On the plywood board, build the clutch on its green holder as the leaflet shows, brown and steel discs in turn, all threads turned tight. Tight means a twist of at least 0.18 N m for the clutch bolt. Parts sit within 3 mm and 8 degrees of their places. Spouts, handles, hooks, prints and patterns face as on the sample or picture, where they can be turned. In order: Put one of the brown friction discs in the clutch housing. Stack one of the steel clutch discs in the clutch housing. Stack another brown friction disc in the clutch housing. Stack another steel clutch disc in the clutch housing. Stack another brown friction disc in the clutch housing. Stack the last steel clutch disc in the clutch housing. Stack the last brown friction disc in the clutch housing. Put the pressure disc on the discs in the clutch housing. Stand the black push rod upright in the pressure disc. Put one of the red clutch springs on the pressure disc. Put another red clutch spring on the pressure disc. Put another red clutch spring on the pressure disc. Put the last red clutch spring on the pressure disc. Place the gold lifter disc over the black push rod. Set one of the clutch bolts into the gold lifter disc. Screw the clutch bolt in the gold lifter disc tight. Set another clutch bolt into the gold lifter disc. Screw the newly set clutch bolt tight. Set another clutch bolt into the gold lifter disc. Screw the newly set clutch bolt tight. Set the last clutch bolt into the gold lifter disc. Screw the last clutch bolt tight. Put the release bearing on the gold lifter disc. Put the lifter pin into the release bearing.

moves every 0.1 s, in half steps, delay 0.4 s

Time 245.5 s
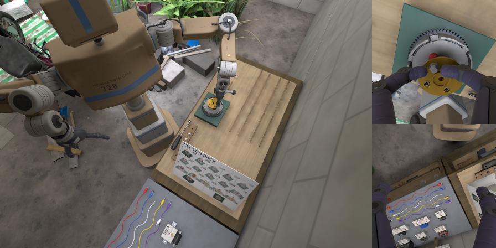C568 R395673296500600500588500548126t500426646i500574647e342603309 L539752388500600500494500400017t500517630i500484631e541656435

L496498500500382500500
L496498500500384500500
L496498500500380500500e502502494
L498496500500382500500
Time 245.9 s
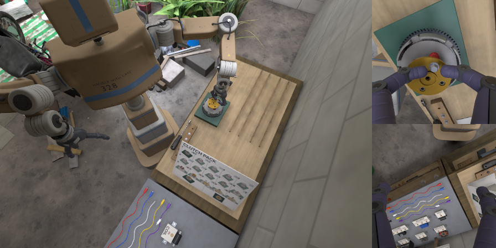C568 R395673296500600500588500548126t500426646i500574647e342603309 L539752388500600500572500431017t500517630i500484631e540657435

L498496500500382500500
L498496500500382500500
L498496500500384500500
L498496500500380500500e502500494
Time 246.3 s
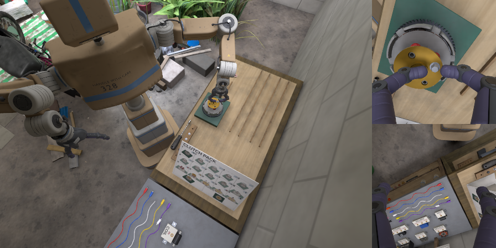C568 R395673296500600500588500548126t500426646i500574647e342603309 L539752388500600500600500508017t500517630i500484631e540658435

L498496500500382500500
L498496500500380500500
L498498502500382500500
L498498500500382500500
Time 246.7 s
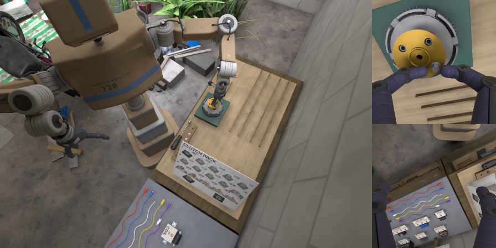C568 R395673296500600500588500548126t500426646i500574647e342603309 L539752387500600500561500579017t500517630i500484631e540659435

L498496502500390500500e502496494
L498496502500430500500
L498496500500470500500
hold
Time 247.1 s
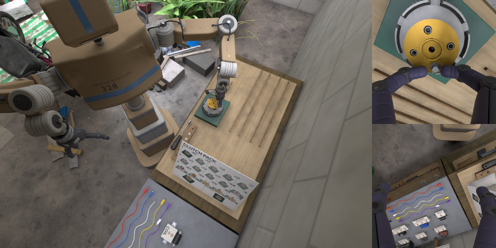C568 R395673296500600500588500548126t500426646i500574647e342603309 L539752387500600500479500598017t500517630i500484631e540659435

L496496500
hold
Lt500495500i500505500
hold
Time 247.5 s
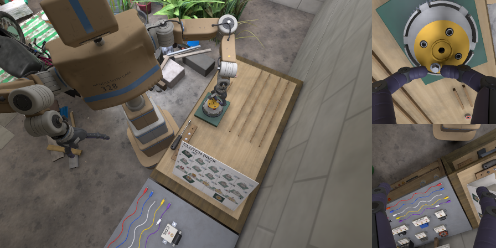C568 R395673296500600500588500548126t500426646i500574647e342603309 L540752387500600500441500581017t500517630i500484631e540659435

Li500505500
Lt500497500i500505500
Lt500502500i500505500
Li500505500
Lt500500499i500501499
Lt500496498i500505496
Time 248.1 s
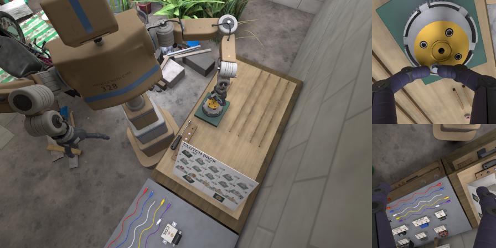C568 R395673296500600500588500548126t500426646i500574647e342603309 L539752387500600500441500581009t500513630i500487631e540659435

L496498502500508500500
L496498502500548500500t500496498i500505497
L496496502500594500500t500495498i500506497
L496496500500616500500i500507496
